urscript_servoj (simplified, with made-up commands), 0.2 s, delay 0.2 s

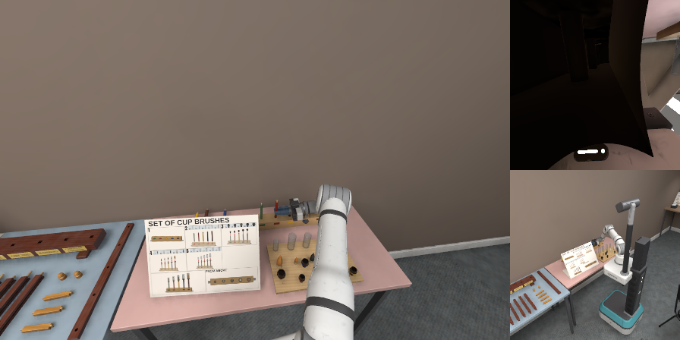R joints 31 77 65 69 96 36, 667 -126 96, 20 97 -14, -98 20 0, 12. Torso joints 549. Base. Camera 10 131 819, 81 -18 -56, -22 -98 0
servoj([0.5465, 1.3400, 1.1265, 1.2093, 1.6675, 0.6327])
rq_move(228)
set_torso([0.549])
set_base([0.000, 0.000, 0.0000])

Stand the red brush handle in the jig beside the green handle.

servoj([0.5466, 1.3421, 1.1257, 1.2080, 1.6663, 0.6330])
rq_move(202)
set_base([0.000, 0.000, 0.0001])
